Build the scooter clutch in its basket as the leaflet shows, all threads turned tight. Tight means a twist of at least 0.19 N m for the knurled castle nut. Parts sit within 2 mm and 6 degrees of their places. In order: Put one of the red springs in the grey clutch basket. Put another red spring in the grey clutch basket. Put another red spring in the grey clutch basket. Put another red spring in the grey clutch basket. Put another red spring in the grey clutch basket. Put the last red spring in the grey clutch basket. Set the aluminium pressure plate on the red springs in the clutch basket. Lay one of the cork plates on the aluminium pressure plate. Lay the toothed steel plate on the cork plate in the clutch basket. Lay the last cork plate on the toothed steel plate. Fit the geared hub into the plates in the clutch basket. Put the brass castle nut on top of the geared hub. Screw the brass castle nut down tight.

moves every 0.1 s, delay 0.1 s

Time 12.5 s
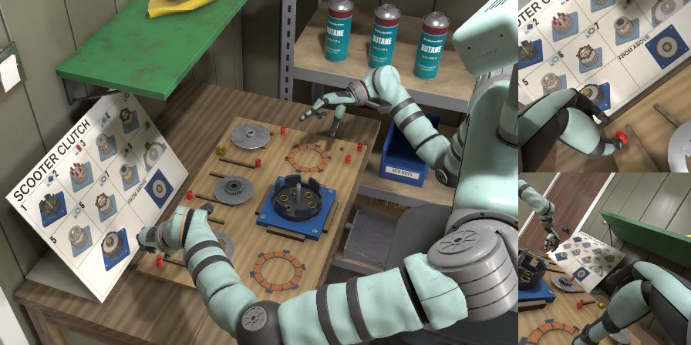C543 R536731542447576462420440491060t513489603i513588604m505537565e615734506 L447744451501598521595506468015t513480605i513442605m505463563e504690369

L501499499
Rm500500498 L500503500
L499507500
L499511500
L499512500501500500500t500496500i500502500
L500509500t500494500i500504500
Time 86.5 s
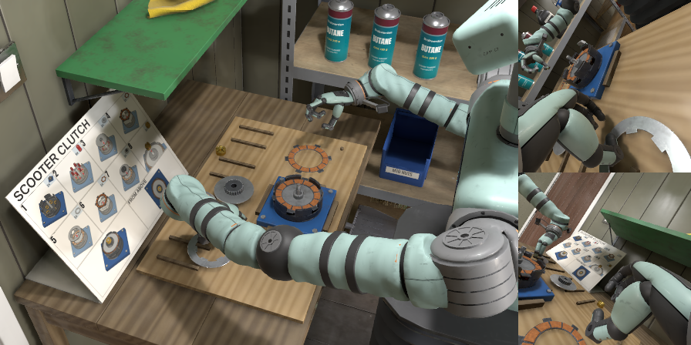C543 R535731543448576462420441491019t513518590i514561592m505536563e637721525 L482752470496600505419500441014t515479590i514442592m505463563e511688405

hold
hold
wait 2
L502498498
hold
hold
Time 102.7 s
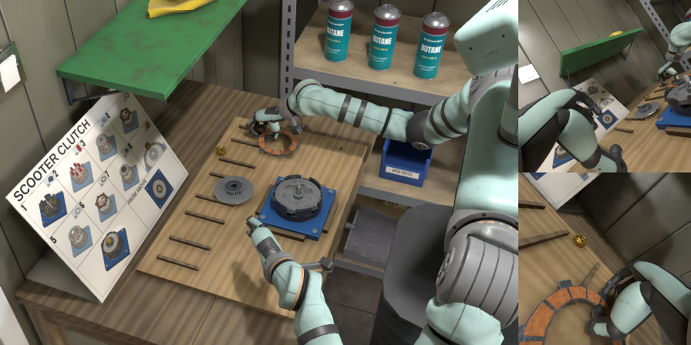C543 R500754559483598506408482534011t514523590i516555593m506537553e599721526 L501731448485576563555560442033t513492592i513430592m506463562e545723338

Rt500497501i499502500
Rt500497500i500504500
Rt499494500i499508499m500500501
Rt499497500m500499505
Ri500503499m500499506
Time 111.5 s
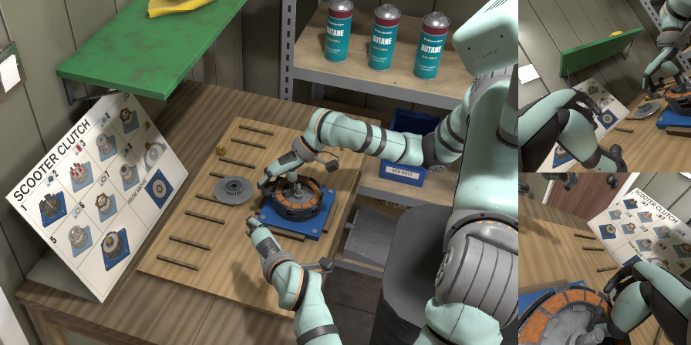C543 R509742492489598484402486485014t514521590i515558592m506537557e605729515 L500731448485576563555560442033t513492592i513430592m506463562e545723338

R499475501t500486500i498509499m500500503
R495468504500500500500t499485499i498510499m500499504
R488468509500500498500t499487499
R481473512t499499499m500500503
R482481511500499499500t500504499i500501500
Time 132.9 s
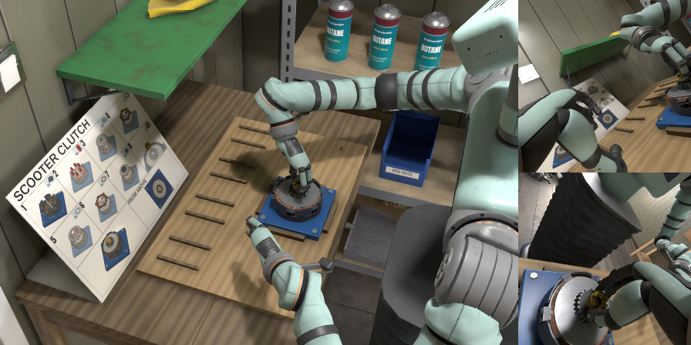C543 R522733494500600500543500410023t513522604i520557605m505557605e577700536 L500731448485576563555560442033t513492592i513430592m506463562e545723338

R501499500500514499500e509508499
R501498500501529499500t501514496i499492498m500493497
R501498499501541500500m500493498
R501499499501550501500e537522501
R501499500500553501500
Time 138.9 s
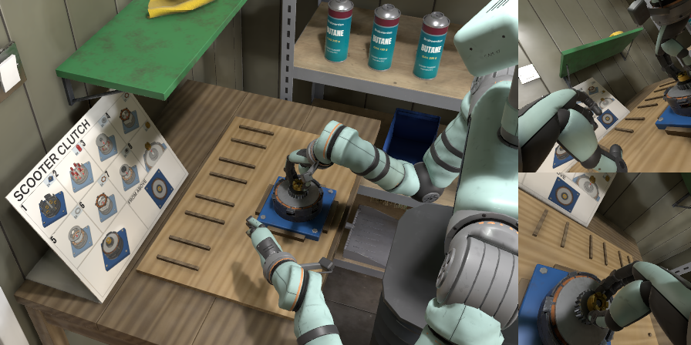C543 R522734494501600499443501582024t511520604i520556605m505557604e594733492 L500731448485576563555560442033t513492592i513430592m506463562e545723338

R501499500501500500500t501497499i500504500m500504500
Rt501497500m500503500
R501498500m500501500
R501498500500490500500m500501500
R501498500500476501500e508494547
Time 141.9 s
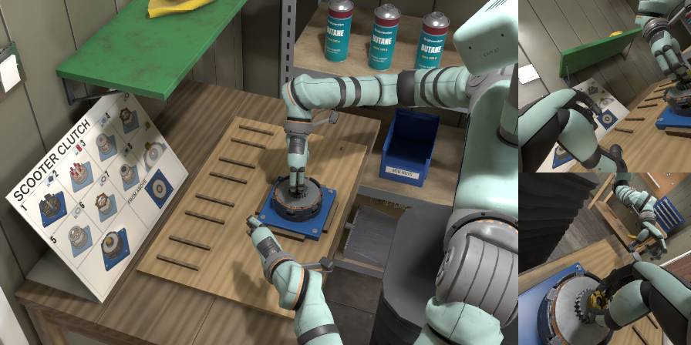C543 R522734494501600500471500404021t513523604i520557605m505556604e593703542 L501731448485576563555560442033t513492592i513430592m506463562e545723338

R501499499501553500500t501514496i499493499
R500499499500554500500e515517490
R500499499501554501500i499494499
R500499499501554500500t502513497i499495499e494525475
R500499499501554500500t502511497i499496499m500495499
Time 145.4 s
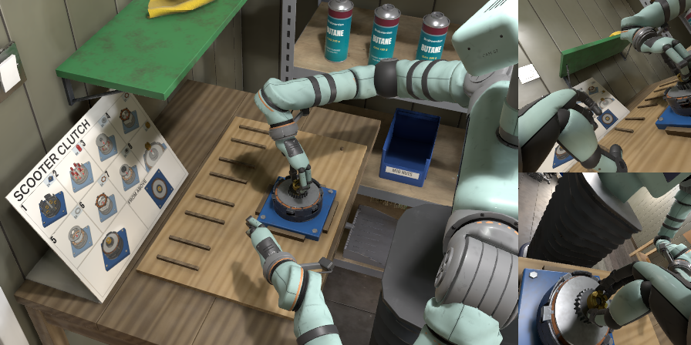C543 R522734494500600499543499410024t513522605i520558606m505558605e576694540 L500731448485576563555560442033t513492592i513430592m506463562e545723338

R501498499501515500500t500506499i499494499m500496500
R501498499501528500500t501508498m500496499e521510506
R501499500500541500500t501510498i499493499m500495499
R501499500500550500500
R501499500500554500500t501509498m500497499e538511509
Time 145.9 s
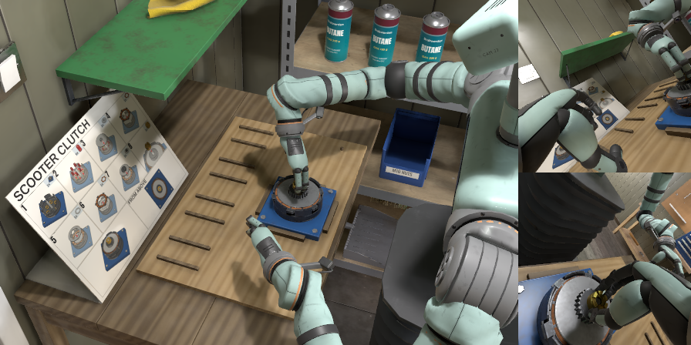C543 R522734494500600500495500400020t512523604i520557606m505556605e590698544 L501731448485576563555560442033t513492592i513430592m506463562e545723338

R500499500500554500500t502509498
R500499499500554500500t502508498i499495499e528510501
R500499499500554500500t502507498m500498499
R500499499501554500500t502506499i499497499m500499500e510518490
R500499499501554500500t502505499
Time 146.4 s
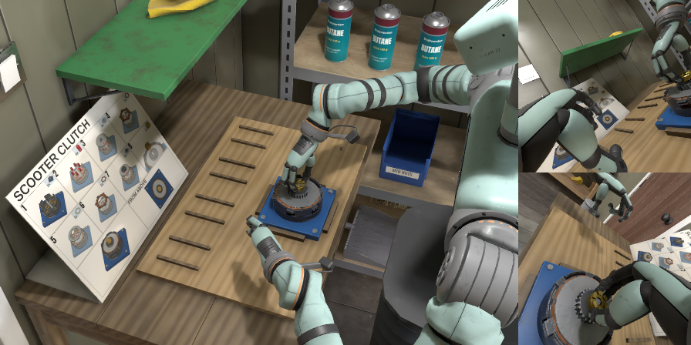C543 R522734494501600499417501444021t512523604i520556606m505556605e602702545 L501731448484576563555560442033t513492592i513430592m506463562e545722338

R500499499501554500500e490529475
R500499499501555500500
R500499500501555500500t502506499e477538450
R499499499502553500500t502505499i500498500
R499499499502545499500t501502500i500499500m500500499
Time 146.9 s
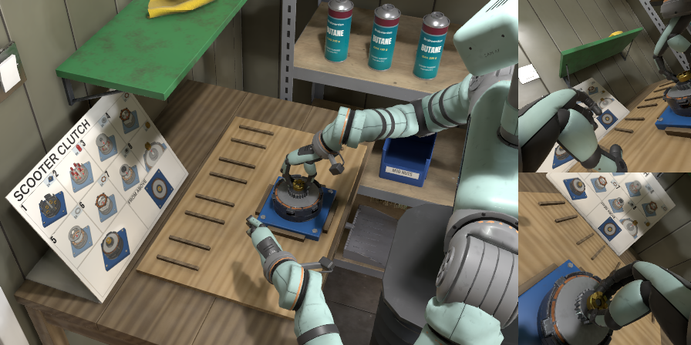C543 R522734494500600498415501552022t512521605i520555605m505555605e594724521 L501731448485576563555560442033t513492592i513430592m506463562e545723338

R500499499502535499500t500501500i500501500m500501500
R501499499502520499500t501500500i500502500m500502500
Rt501499500i500503500m500503501
Rt501498500i500503500m500503500
Rt500496500i500504500m500504500
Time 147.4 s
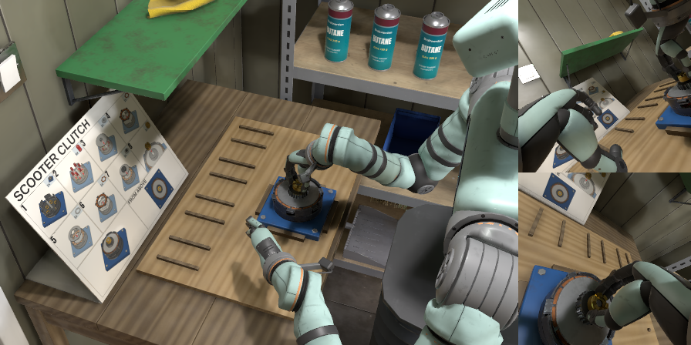C543 R522734494500600499445501583025t512520605i520557605m505558605e592731499 L500731448485576563555560442033t513492592i513430592m506463562e545723338

hold
R500499500500495500500t500498500i500503500
R500499500500482500500
R501498500500468500500
R502499501499455500500
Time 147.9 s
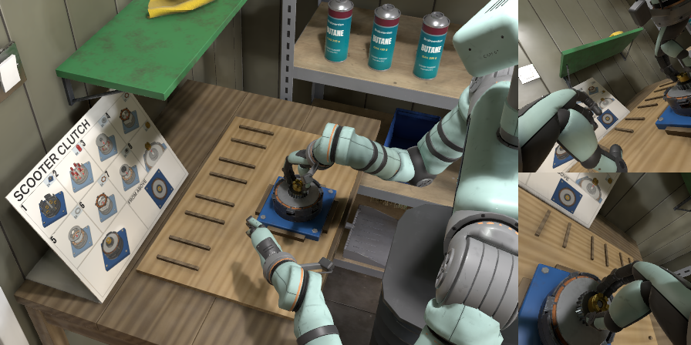C543 R522734493500600500435500576032t512517605i520561605m506561605e592729508 L500731447485576563555560442033t513492592i513430592m506463562e545723338

R502499502499448500500
R502498501499445500500
R502497499498445500500
R501497499498445500500
R500498500498445501500
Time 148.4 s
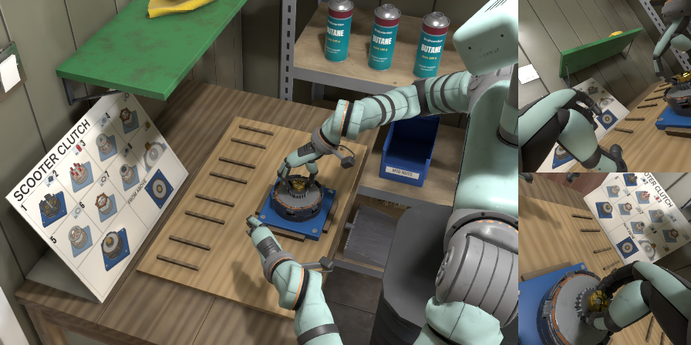C543 R522735494501600501400501491033t513517605i520562605m505561605e601706543 L501731448485576563555560442033t513492592i513430592m506463562e545723338

R499498501498446501500e494480511
R499497501499446501500
R500497499499445501500e473492497
R500498499499445500500
R500498499499445500500
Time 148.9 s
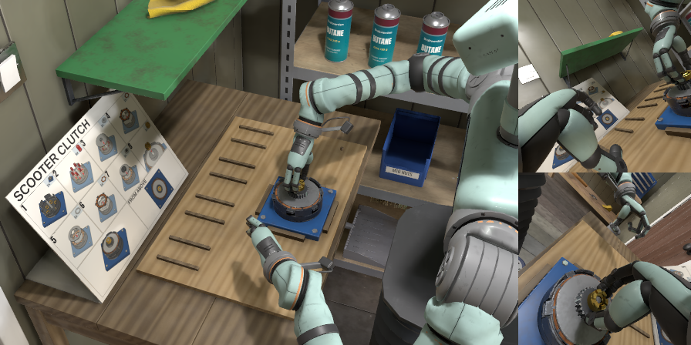C543 R522734494500600500456500410033t513517605i520562605m505561605e595695548 L500731448484576563555560442033t513492592i513430592m506463562e545723338

R500498498499449500500t500506500i500495500m500496501
R501498498499457500500t500507500
R501497499500468500500i500495500m500495500
R501497499500484500500t500504499m500498499
R501498500t501508498i499496499m500497498
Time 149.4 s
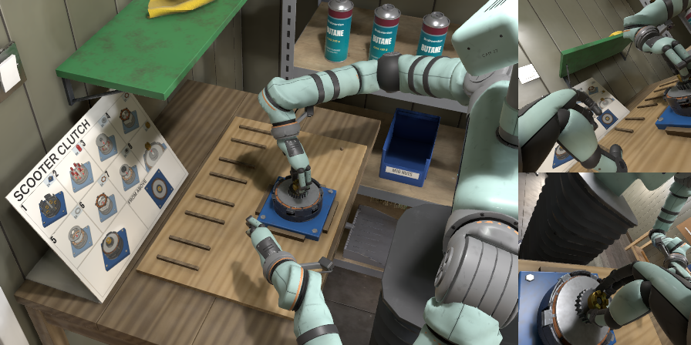C543 R522734494500600499542499409023t513522605i520558606m505558606e576691542 L500731448485576563555560442033t513492592i513430592m506463562e545723338

Rt501511497i499495498m500495498
R501499500500505500500t501511497i499494498
R501499500501518500500t501511496
R501498500501533500500t501512496i499493498m500494498
R501498500500545500500t501508498i499495499m500496499e534511511
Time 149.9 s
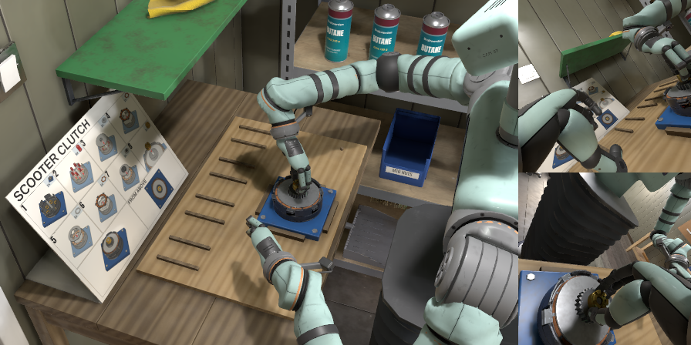C543 R522734494500600499532499405021t513524604i520557605m506557605e579691543 L500731448485576563555560442033t513492592i513430592m506463562e545723338

R501498500500551500500
R501499499500553500500t501510498i499494499m499495499
R501499499500554500500t501512497m499495498e532505507
R500499499500554500500t501513496i499493498
R500499499500554500500m500494498e515513497
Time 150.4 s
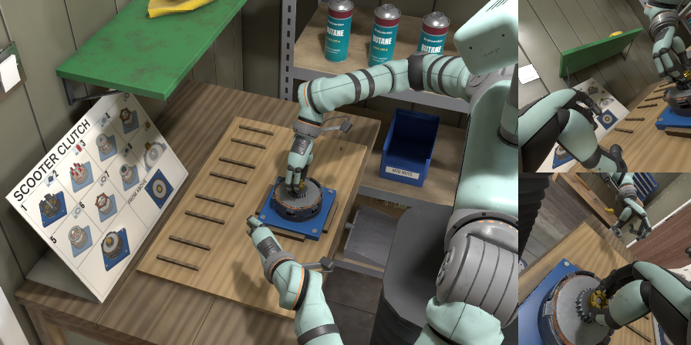C543 R522734494500600500441500419020t512524604i520557605m505556605e598695549 L501731448485576563555560442033t513492592i513430592m506463562e545723338

R500499499500554500500t502512497i499494499m500496499
R499499499501554500500e495526482
R499499500501555500500t502511497i499495499
R499499500501555500500t502511497i499496499m500497499
R499499500502555500500t502510498i499497499m500498500e474541452
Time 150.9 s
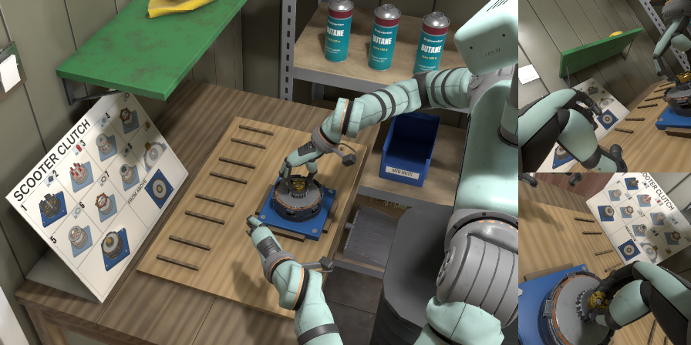C543 R522734494501600499400501509020t512523604i520556605m505555605e599706542 L501731448484576563555560442033t513492592i513430592m506463562e545722338

R499499500502551499500t501506499i499498500m500499500
R499498500502541499500t500501500i500499500m500499500e488547423
R499498499502530500500t501500500i500501500m500501500e499542411
R501499499502517499500t501500500i501503500m500502500
R502500499t502500500i500504500m500503500
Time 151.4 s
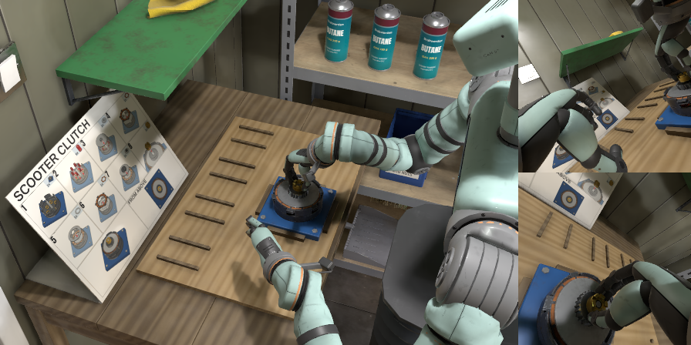C543 R522734494500600498443501582023t510520605i520555605m505555605e592731501 L500731448485576563555560442033t513492592i513430592m506463562e545723338

Rt501499500i500504500m500503500
Rt501497500i500504500m500504500
Rm500503500
R501499500500491500500e503497515
R501498500500477500500e506487545
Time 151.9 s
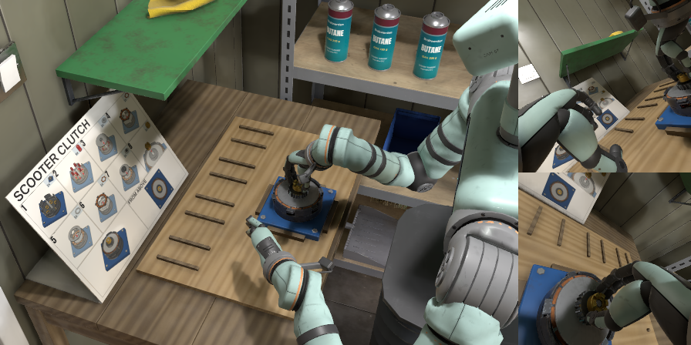C543 R522734494501600500443501582030t512518605i520561605m505560605e593730503 L500731448485576563555560442033t513492592i513430592m506463562e545723338

R501498500500463501500m500501500e508470575
R501499501499453500500
R502499502498447499500
R502498500498445500500
R501497499498445501500
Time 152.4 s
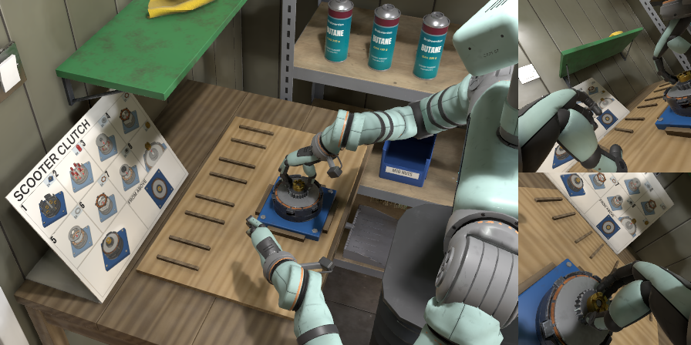C543 R522735494501600501401501516032t512517605i520561605m505561605e600710539 L500731448485576563555560442033t513492592i513430592m506463562e545723338

R500497499499445501500e510471525
R500498500499445500500
R500498501498446500500e489481510
R500498501498446500500
R500498499498446500500
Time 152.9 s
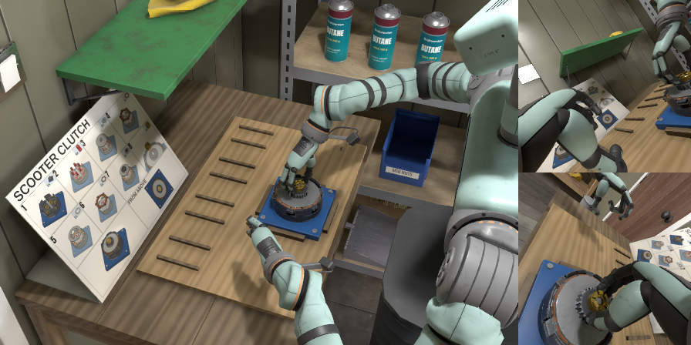C543 R522735494501600501428501430032t512517605i520561605m505561605e600699547 L501731448485576563555560442033t513492592i513430592m506463562e545723338

R500498499499446500500e464493491
R501498499499446500500t501502500
R501497498499451500500t501506500i500495500m501496500
R500497498499459500500
R500498499500473500500m500496500
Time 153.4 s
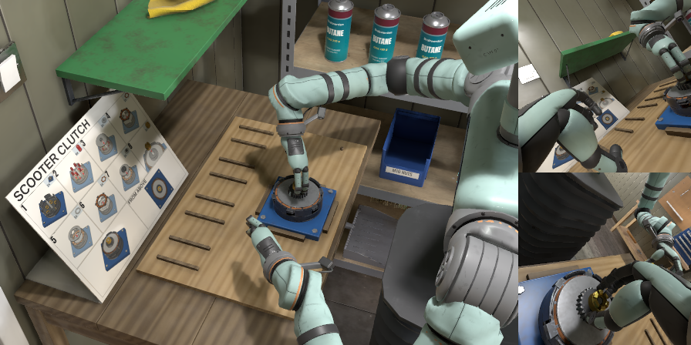C543 R522735494500600499520499402029t513519605i520561605m505561605e582694543 L500731448485576563555560442033t513492592i513430592m506463562e545723338

R501498500501489500500t500502499i499500500m499500500
Rt500508498i499497499m500498499
R502499500500500500500t501513496i499493498m500495498
R501499500500509500500t501515496i499492498m500493498
R501499500500523500500t502515496i499492498
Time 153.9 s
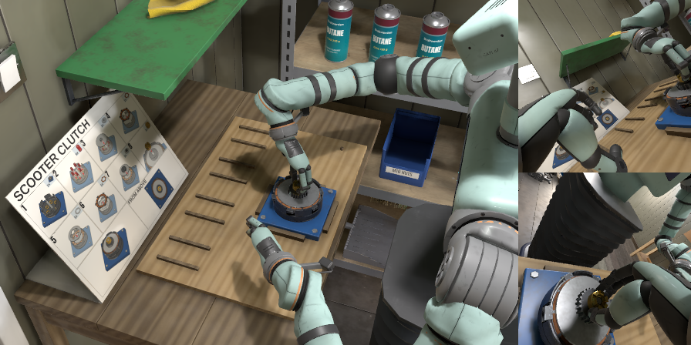C543 R522734494500600499543499410022t513524604i520558605m505558605e576692541 L501731448485576563555560442033t513492592i513430592m506463562e545723338

R502499500500536500500t502512497i499493499m500495499
R502499499500547500500t502510498i499494499m500496499e536512511
R501499499500553500500t502511497i499493499
R501499499500554500500e536508508
R501499499500554500500t503511497i499494499
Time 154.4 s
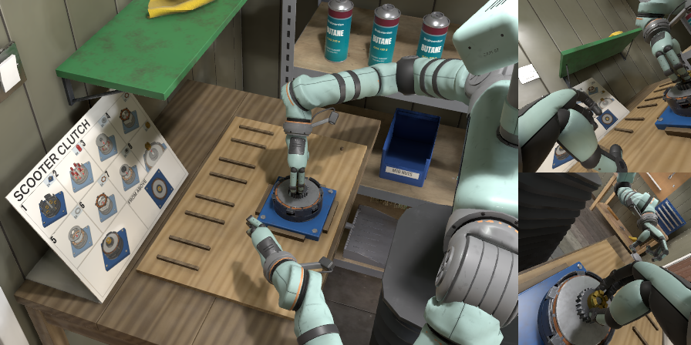C543 R522734494501600500463500407020t512524604i520557605m505557605e596697547 L501731448485576563555560442033t513492592i513430592m506463562e545723338

R500499499500554500500t503509498i499496499m500497499e523510500
R500499499500554500500t503508498m500498499
R500499499501554500500t502507499m500499500
R500499498501554500500t502507498i499497499e493528479
R500499499501555500500t502507498
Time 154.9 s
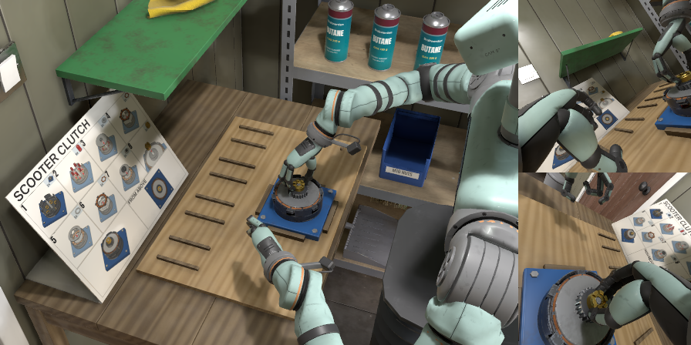C543 R522735494501600499401501484021t513523605i520557605m505556605e601705543 L501731448484576563555560442033t513492592i513430592m506463562e545723338

R499499499501555500500t502507498
R499499499502555500500e476544443
R499499499502549500500t501504499i500499500m500500499
R499498499502540500500t500501500i500501500m500501500e491544412
R500498499502527500500t501500500i500502500m500502500
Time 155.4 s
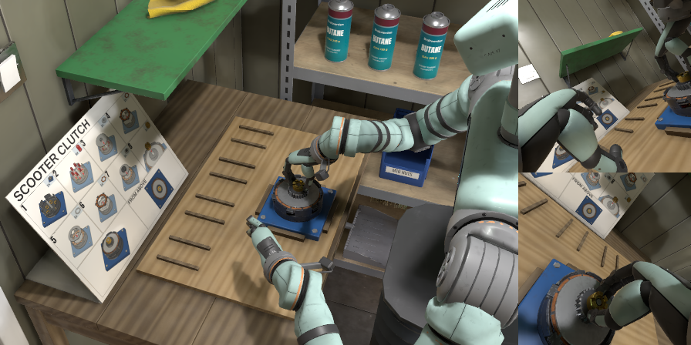C543 R522734494500600498431501573023t512520605i520556605m505556604e592728510 L501731448485576563555560442033t513492592i513430592m506463562e545723338

R501500499502511499500t501500500i500503500m500503501
R501500500502502499500t501499500i500504500m500503500
Rt501497500i500504500m500504500
hold
R501498500500494500500t501498500i500501500e501498510
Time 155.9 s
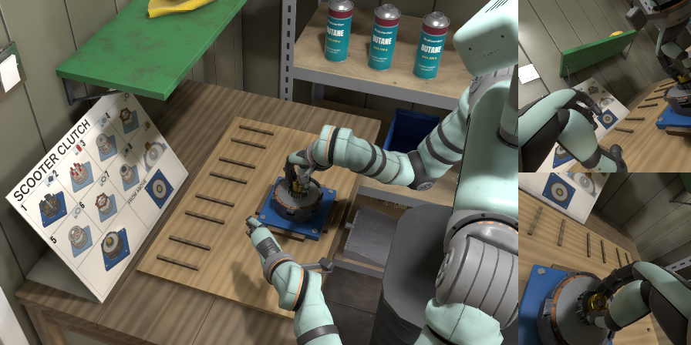C543 R522735494500600500445501583029t512518605i520560605m505560605e592731501 L500731448485576563555560442033t513492592i513430592m506463562e545723338

R501498500500481500500e504489537
R501499500500468500500t500499500
R501499501499456500500
R502499502499448500500
R502498501499445500500e522458554
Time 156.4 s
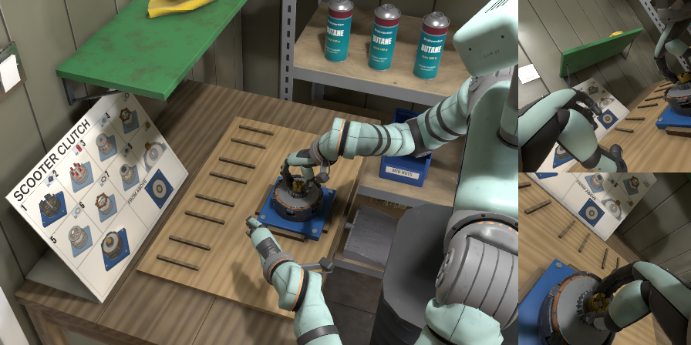C543 R522735494501600501414500551032t513517605i520561605m505561605e595720526 L500731448485576563555560442033t513492592i513430592m506463562e545723338

R502497499498444500500
R501497499498445500500
R500497500499446501500
R500498501498446501500m500500501e493479511
R500498501498446500500
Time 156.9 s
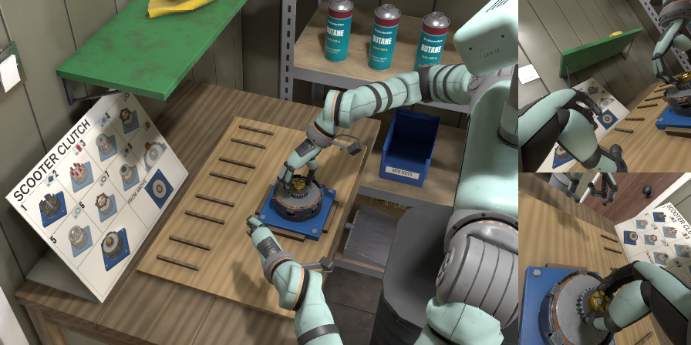C543 R522735494501600501412501452032t513517605i520561605m505561605e602700547 L501731448484576563555560442033t513492592i513430592m506463562e545723338

R500497500499445500500e473491498
R500497499499445500500
R500498498498445500500
R500498498499448500500t500505500i500497501m500495500
R500497499500456500500t500506500i500496501m500494500
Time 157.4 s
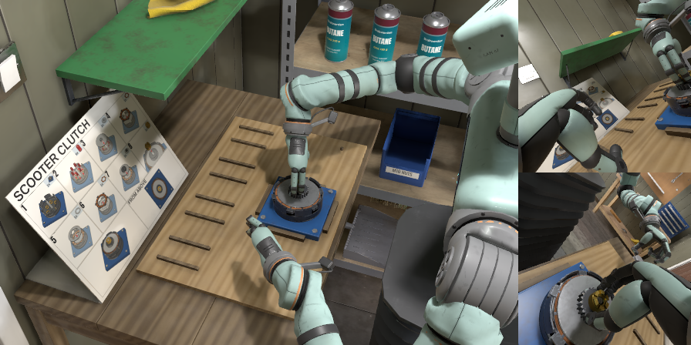C543 R522735494500600499506499400032t513517605i520561605m505561606e583693544 L500731448484576563555560442033t513492592i513430592m506463562e545723338

R501497499500469500500i500496500
R501498499500485500500t500502499i500499499m500499499
R501498500500495500500t500505499i500497499m500497499
Rt500508498i500497499m500497498
R501499500500505500500t500509498i500496499m500495498
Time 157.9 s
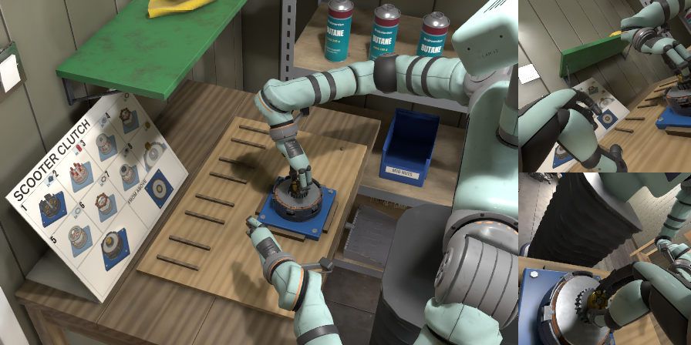C543 R522734494500600499544499410023t513522604i520558605m505557605e576691541 L500731448485576563555560442033t513492592i513430592m506463562e545723338

R501499500500519500500t501509498i499496499
R502498500500533500500t501510497i499494499m500494498
R502499500501544500500e534511511
R501499500501552500500t502510497m500494498
R501499500500554500500t502511497i499494499m500493498
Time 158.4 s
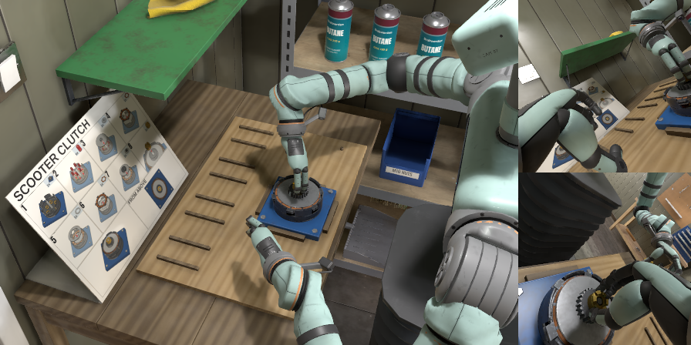C543 R522735494501600500489500401020t512523604i520557605m505556605e590694547 L500731448485576563555560442033t513492592i513430592m506463562e545723338

R501499500500554500500t502513497i499493498e532506507
R501499499500554500500
R500499499500554501500e517514496
R500499499500554501500t502511497i499495499m500494498
R500499499501555500500t502510497i499496499m500496499
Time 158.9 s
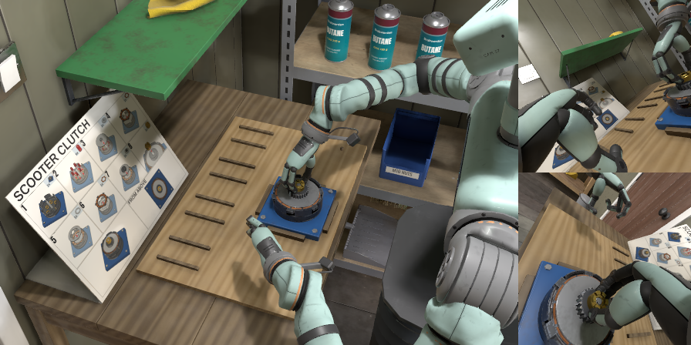C543 R522735494501600500409501458020t512523604i520556605m505555605e602700547 L501731448485576563555560442033t513492592i513430592m506463562e545723338

R500499499501555500500t502509498e486531474
R500499499501555500500t502508498i499497499m500497499
R500499500501554500500
R500499500502551500500t501505499i500499500m500498500e480547435
R499498499502543500500t500501500i500499500m500499500e489550416
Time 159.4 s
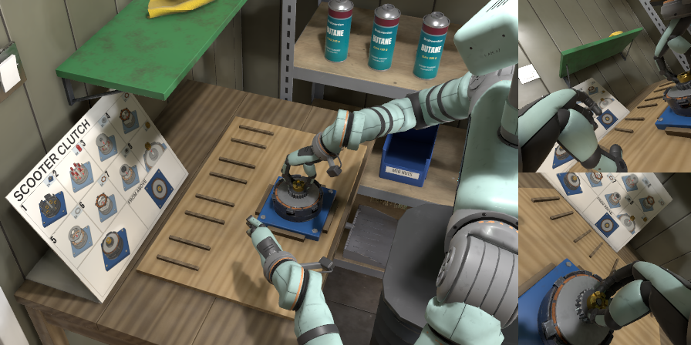C543 R522735494500600498417501556021t513522604i520556605m506555605e593720524 L501731448485576563555560442033t513492592i513430592m506463562e545723338

R500498499502531500500t500501500i500501500m500501500e497539415
R501499499502516499500t501500500i500502500m500502500
Rt501500500i500504500m500503500
Rt501498500i500504500m500503500
Rt501497499m500504500
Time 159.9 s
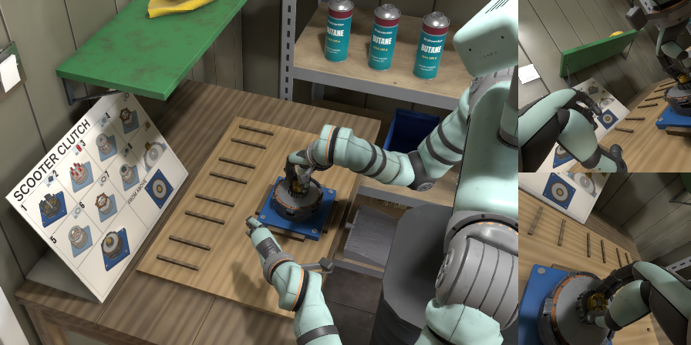C543 R522734494501600500445501583025t512520605i520557605m506557605e592731501 L500731447485576563555560442033t513492592i513430592m506463562e545723338

R501499500t501497499i500501500
R501499500500491500500e503495518
R501499499500477500500t500499500i500501500m500501500
R501498500499463500500m500501500e507467576
R502499502498453500500
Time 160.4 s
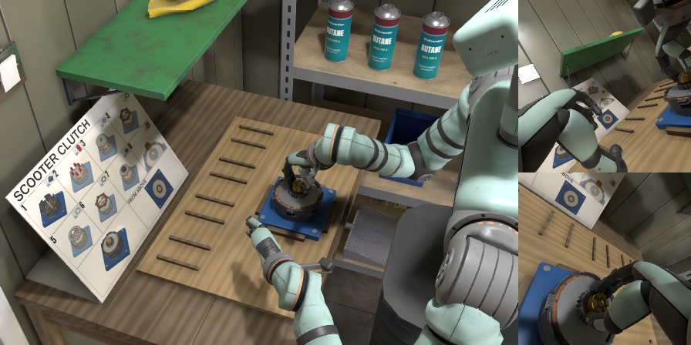C543 R522735493501600501432500573031t513517604i520560605m506561605e593728511 L500731447485576563555560442033t513492592i513430592m506463562e545723338

R502499502498447500500
R501498500499445500500
R501497499499445500500
R501498500498445500500m500501500
R500498500498445501500e500476516
